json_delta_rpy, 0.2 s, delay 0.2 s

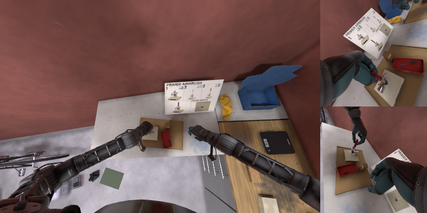R 334 -191 229, 0 1 -100, 64 77 1, 22, tips 15 29 125, 24 65 126, 6 65 125, -10 41 66. L 344 100 163, 0 0 -100, -87 49 0, 6, tips 15 -37 124, 23 -58 125, 7 -57 125, -11 -43 56. Base. Head 6 69. Camera 216 6 971, 36 4 -93, 11 -99 0

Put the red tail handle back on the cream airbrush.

{"left": {"position": {"x": 0.3, "y": 0.0, "z": -1.0}, "rotation": {"roll": -0.2, "pitch": 0.1, "yaw": -16.2}, "grip": 0.00}}
